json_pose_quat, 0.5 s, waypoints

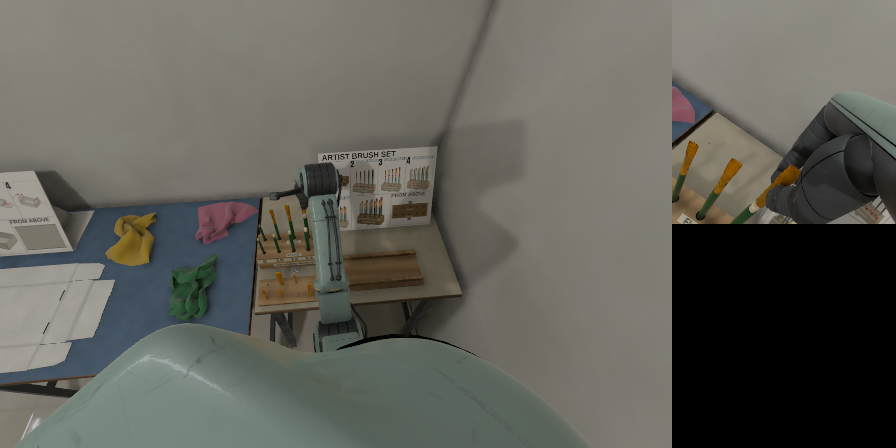R 444 470 1027, -4 11 -99, 66 75 5, 0, tips 19 44 149, 22 65 151, 8 53 79, -13 50 71. Base. Head 40 54. Camera 86 46 1677, 45 37 -81, 64 -77 0
{"arm": {"position": [0.444, 0.470, 1.027], "rotation": [0.037, -0.350, -0.935, -0.043], "gripper": 0.000, "thumb": [0.019, 0.044, 0.149], "index": [0.022, 0.065, 0.151], "middle": [0.008, 0.053, 0.079], "ring": [-0.013, 0.050, 0.071]}, "base": [0.000, 0.000, 0.000], "head": [0.692, 0.951]}

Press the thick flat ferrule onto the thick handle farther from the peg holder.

{"arm": {"position": [0.446, 0.470, 1.020], "rotation": [0.034, -0.353, -0.934, -0.048], "thumb": [0.022, 0.051, 0.147], "index": [0.023, 0.058, 0.148]}, "head": [0.690, 0.951]}
